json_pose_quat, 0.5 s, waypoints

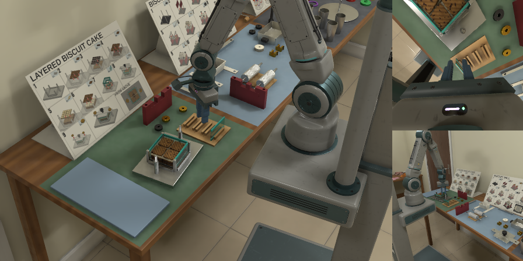R 398 17 916, 0 0 -100, 79 -61 0, 22. Base. Camera -145 1244 1982, 32 -70 -64, -91 -42 1
{"arm": {"position": [0.398, 0.017, 0.916], "rotation": [0.000, 0.898, 0.440, 0.002], "gripper": 0.022}, "base": [0.000, 0.000, 0.000]}

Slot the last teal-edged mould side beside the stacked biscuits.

{"arm": {"position": [0.370, -0.040, 0.899], "rotation": [0.000, 0.762, 0.648, 0.000]}}
